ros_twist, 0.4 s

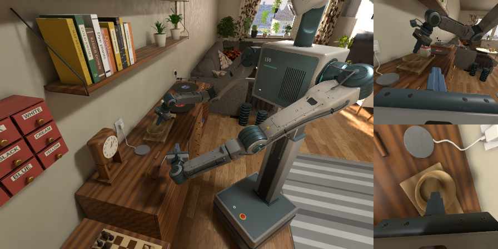R 567 -546 134, 38 -25 -89, 40 -82 41, 0. L 586 -212 177, -43 -90 -4, -90 43 1, 0. Camera 915 469 817, -42 -72 -55, -86 50 -1

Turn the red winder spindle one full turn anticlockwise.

right_twist: {linear: {x: 0.000, y: 0.000, z: 0.001}, angular: {x: 0.05, y: -0.04, z: -0.08}}
right_gripper: {position: 0.000}
left_twist: {linear: {x: 0.000, y: 0.000, z: 0.000}, angular: {x: 0.00, y: 0.00, z: 0.00}}
left_gripper: {position: 0.000}
